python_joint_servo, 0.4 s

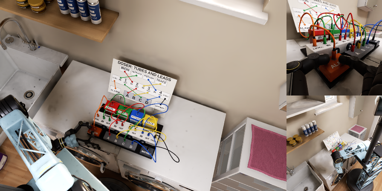R joints -83 88 0 103 106 -87 101, 365 345 58, 92 -39 0, -39 -92 0, 20, tips 0 -23 158, 30 123 158, 0 20 160, -30 122 159. Torso joints 755. Base. Camera 169 -161 1401, 39 28 -88, 64 -76 5
arm.servo_j([-1.456, 1.538, 0.006, 1.796, 1.850, -1.525, 1.759])
arm.gripper.move(0.020)
arm.move_thumb(0.000, -0.023, 0.158)
arm.move_index(0.030, 0.123, 0.158)
arm.move_middle(0.000, 0.020, 0.160)
arm.move_ring(-0.030, 0.122, 0.159)
torso.move(0.755)
base.move(0.000, 0.000, 0.000)

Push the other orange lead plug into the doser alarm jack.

arm.servo_j([-1.465, 1.381, 0.078, 1.892, 1.925, -1.558, 1.717])
arm.move_index(0.030, 0.125, 0.157)
arm.move_ring(-0.030, 0.126, 0.156)
